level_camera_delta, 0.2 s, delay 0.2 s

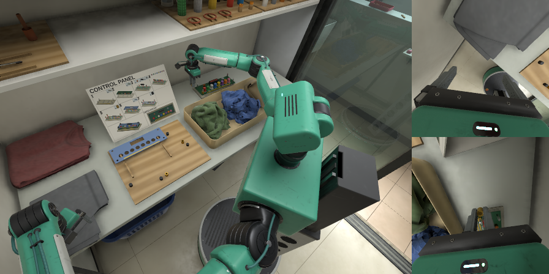R -35 785 1043, 1 100 -1, -55 1 83, 14. L -379 731 140, -1 100 0, 41 0 91, 110. Base. Camera 1752, 5 78 62, 100 -6 0

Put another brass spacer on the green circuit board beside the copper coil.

R530521577501500500486 L500500500 B500500500
